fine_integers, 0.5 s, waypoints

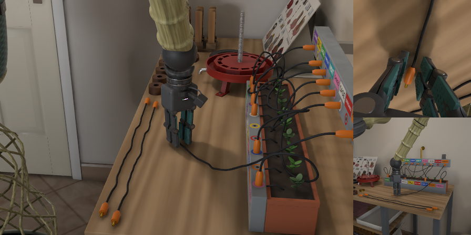R 636 -181 27, -1 0 -100, -91 -41 1, 24. Base. Camera 494 -1295 642, 11 89 -45, 99 -12 0
63644,-18094,2712,26301,-17053,-32,2407,0,0,0

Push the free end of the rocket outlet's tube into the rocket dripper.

63691,-18146,1627,26309,-17079,-11,0,-1,0,2
